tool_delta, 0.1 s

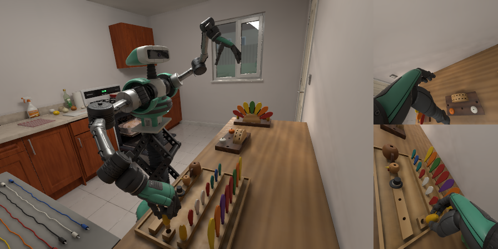R -98 420 406, 0 100 0, 98 0 19, 14, tips 15 30 124, 24 60 125, 6 59 125, -10 41 61, -21 40 55. L 222 9 1007, 0 100 0, -97 0 24, 96, tips 15 12 123, 21 -106 124, 4 -106 125, -13 -107 122, -28 -104 102. Base. Camera 1402, -3 33 94, 100 8 0

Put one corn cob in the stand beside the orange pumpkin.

R505504456501500500486t502517495i498491497m500492496r500501497l500500499 L500500500 B500500500
